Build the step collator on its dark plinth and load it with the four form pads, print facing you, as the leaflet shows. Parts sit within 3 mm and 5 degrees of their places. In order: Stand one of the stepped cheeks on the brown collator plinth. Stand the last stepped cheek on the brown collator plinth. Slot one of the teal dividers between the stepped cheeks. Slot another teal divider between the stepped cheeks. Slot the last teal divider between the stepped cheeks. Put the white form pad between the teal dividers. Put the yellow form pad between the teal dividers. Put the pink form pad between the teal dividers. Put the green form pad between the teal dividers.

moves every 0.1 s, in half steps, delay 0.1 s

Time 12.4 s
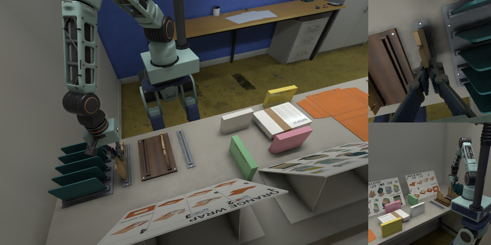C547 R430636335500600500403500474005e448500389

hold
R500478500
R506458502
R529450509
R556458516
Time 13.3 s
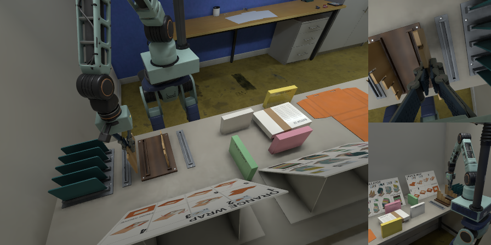C547 R447627339499600500403499474005e459491396

R522512505
hold
hold
hold
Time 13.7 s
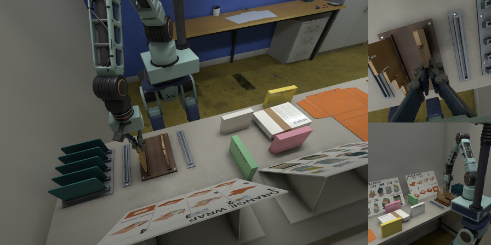C547 R451629340500600500403500474005e460491395

R500506500
R502512501
R502514501
R500514500
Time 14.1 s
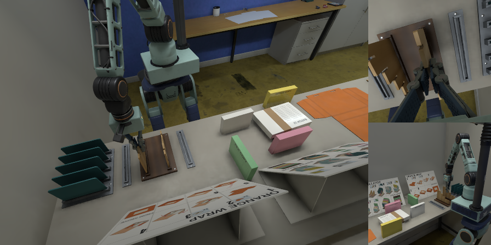C547 R451631340500600500403500474005e460492394

R500516500
R500516500
R500514500
R500512500
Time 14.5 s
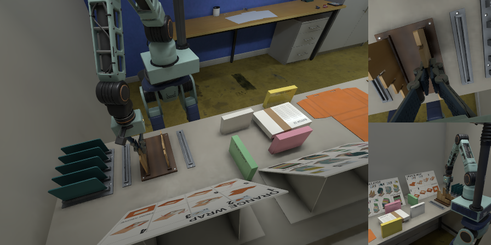C547 R451634340500600500403500474005e460494393

hold
hold
R500502500500500500514
hold
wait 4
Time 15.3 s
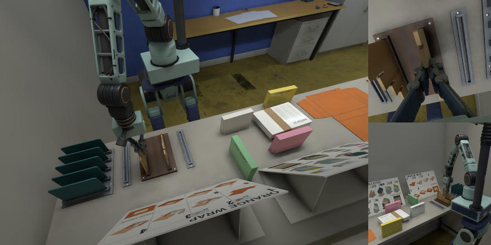C547 R451635340500600500403500474005e460494392

hold
hold
hold
hold
R500472500
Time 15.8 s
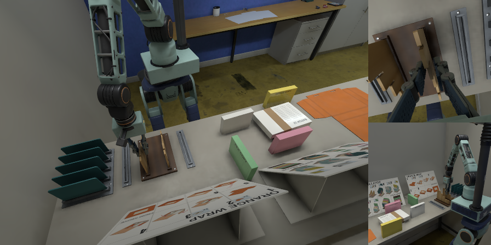C547 R451635340500600500403500474020e460495392

R497442501500498500500
R491414503500494500500
R478402503500484500500
R450414505500466500500
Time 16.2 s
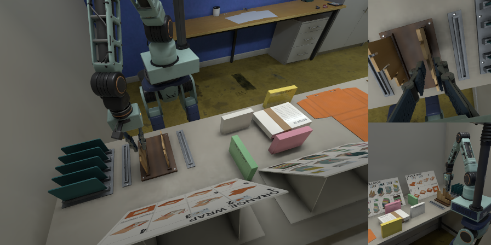C547 R450621341500600499404500471020e460486402

R422438508503448499500
R402474510503434499500
R391502511500424500500
R388516514500422500500
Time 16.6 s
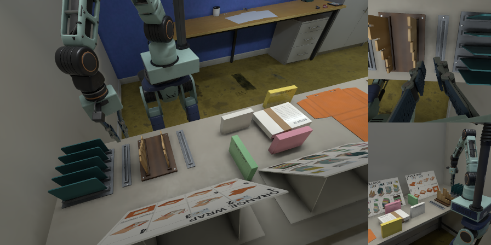C547 R433611343500600500424500435020e450485408

R388520514499422502500
R389520512499422502500
R391518513499422502500
R391518513500422500500
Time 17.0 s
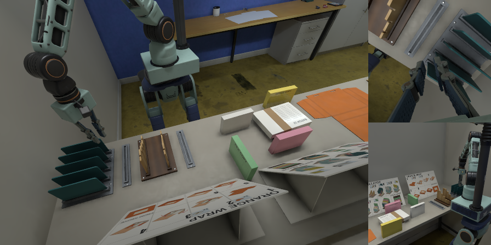C547 R408615345500600500473500404020e434491409

R400520512500428500500
R421524510499444502500
R447524508499462502500
R476514503499480502500
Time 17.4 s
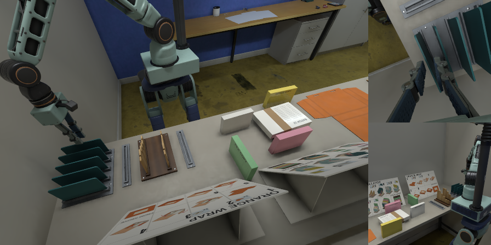C547 R389619348501600500520500402020e422498410

hold
R501500498
hold
R500502500
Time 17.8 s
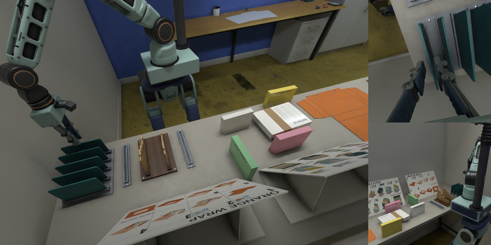C547 R387621348500600500526500403020e421499410

R502514501
R504530499
R504544499
R502548501
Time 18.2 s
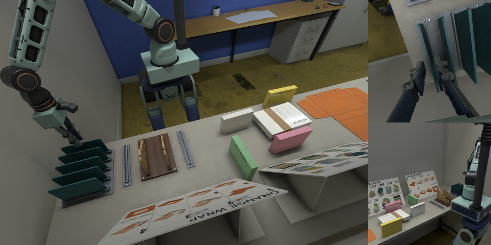C547 R387625348500600500526500403020e420501408

R499532502
hold
hold
R500498500498500499480
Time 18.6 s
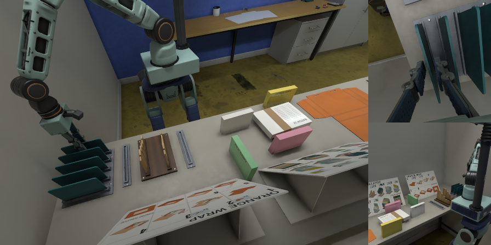C547 R387631348500600500526500403020e419503407

hold
hold
hold
hold
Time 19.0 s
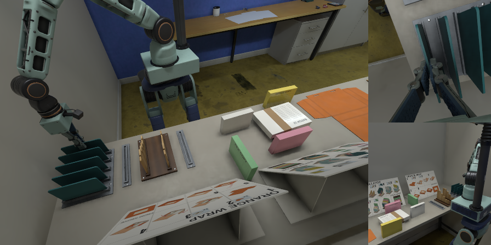C547 R387630348500600499526499403003e418503407

hold
hold
hold
R500480500
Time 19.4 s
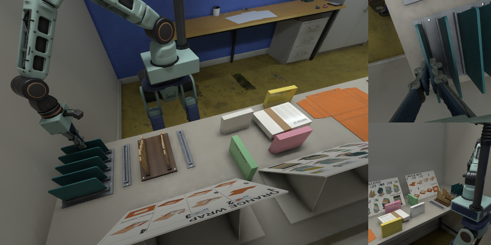C547 R387630348500600499526499403003e418503407

R501456498
R508436501
R520428504
R547434511
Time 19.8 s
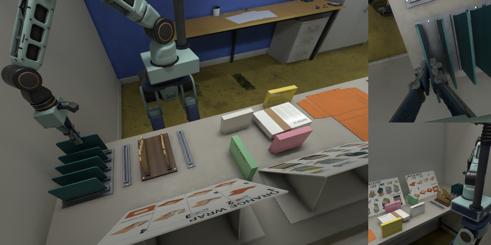C547 R389618349500600499526499403003e423496412

R573448515
R591472519
R600490522
R602500522
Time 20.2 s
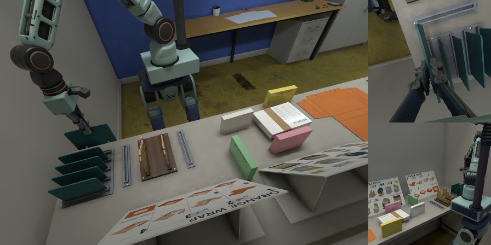C547 R408611353500600499526499403003e434486417

R602500522
R603500520
R600500522
R600502522
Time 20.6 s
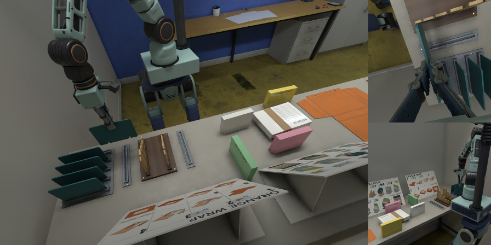C547 R430611358500600499525499403003e445480420

R598502521
R596502521
R589504518
R571510514
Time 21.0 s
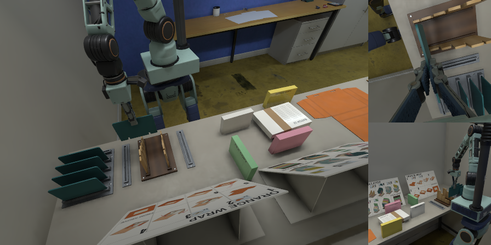C547 R451612362500600499525499403003e454477422

R545514510
R522512505
hold
R500500500
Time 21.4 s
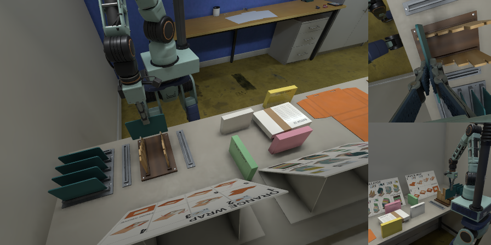C547 R457614363500600499526499403003e456477421

hold
hold
hold
R499506502
R501512503502500501500
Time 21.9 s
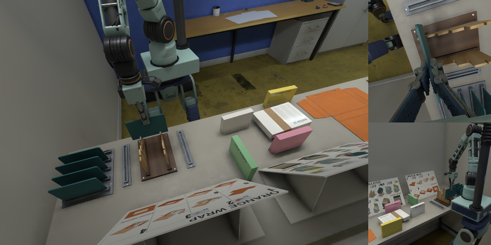C547 R457615364500600499525499403003e456477421

R501514503
R500516500
R499520502
R500524500
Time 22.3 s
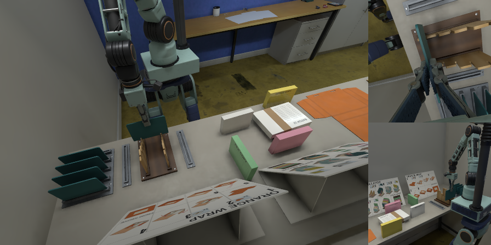C547 R457618364500600500525500403003e455479418

R500522500
R500520500
R500522500
R500520500
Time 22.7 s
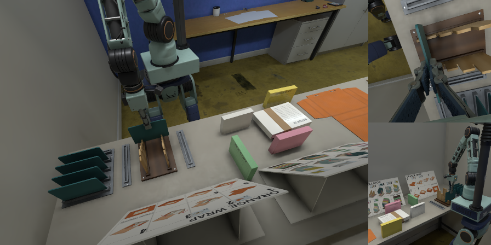C547 R457623364500600500525500403003e453481414

R500512500
hold
hold
hold
R500502500500500500512
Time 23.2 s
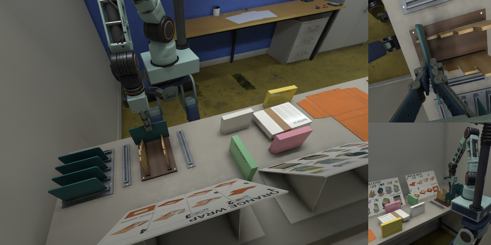C547 R457624364500600500526500403003e453482413

hold
hold
hold
hold
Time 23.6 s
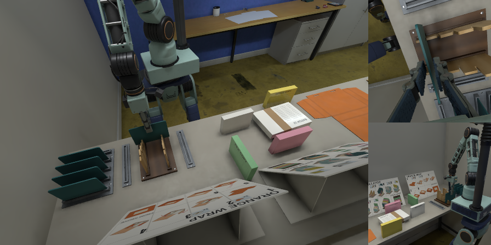C547 R457625364500600500526500403018e453482412

hold
R500474500
R494448498
R468438488
R438446476
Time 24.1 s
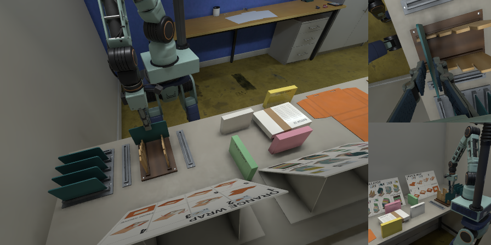C547 R456618364500600500526500403018e454478419

R415466464
R405488463e451518488
R401504462
R401512462500500500503
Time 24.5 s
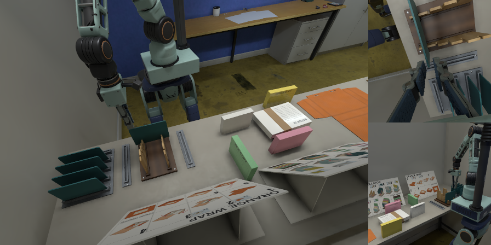C547 R437612356501600500526500403018e445482418

R403516460
R403518460
R401520462
R403522462
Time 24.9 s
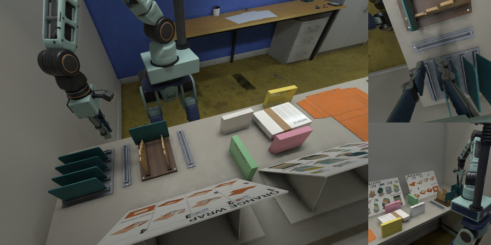C547 R416615348501600501526500403021e433490411

R405520461
R409518464
R423516471
R446512478
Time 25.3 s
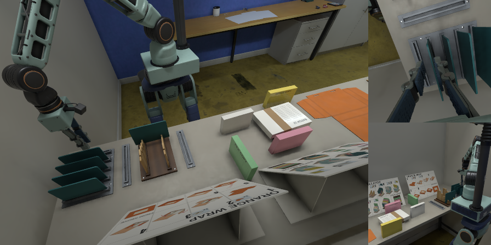C547 R396619340501600501526500403021e422501406

R473506487
hold
hold
hold
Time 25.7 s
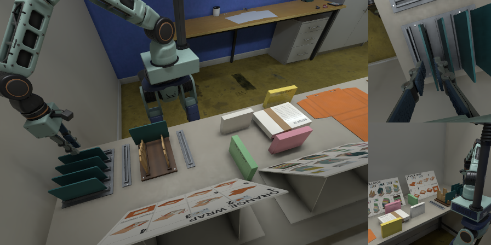C547 R390620337501600500526500403021e421503404

R500500500
R500502500
R500516500
R500532500498500499500
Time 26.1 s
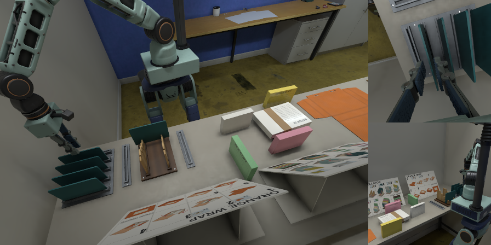C547 R390622337500600500526500403021e420504404

R500546500
R500548500
R503532499
hold
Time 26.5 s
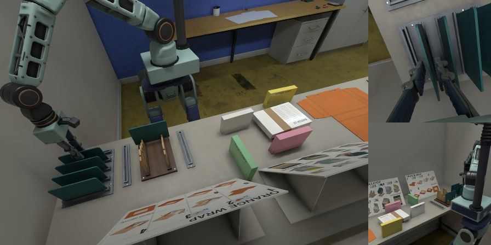C547 R391631337501600499526499403021e418508402

hold
R497498501499500502479
hold
R500500500
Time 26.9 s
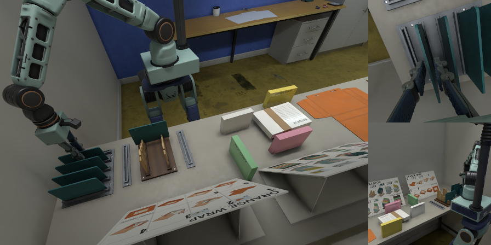C547 R390630337500600499526499403010e419507402

hold
hold
hold
hold
